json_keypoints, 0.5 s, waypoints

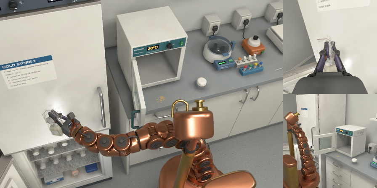R 317 681 702, 81 58 4, 58 -81 0, 4. Camera -581 607 1875, 59 -23 -78, -32 -95 3
{"arm": {"points": [219.6, 610.6, 697.5, 309.9, 690.4, 702.0, 324.0, 670.9, 702.0]}}

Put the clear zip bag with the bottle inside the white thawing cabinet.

{"arm": {"points": [225.7, 524.9, 817.8, 291.3, 626.2, 821.2, 311.9, 609.4, 821.1]}}
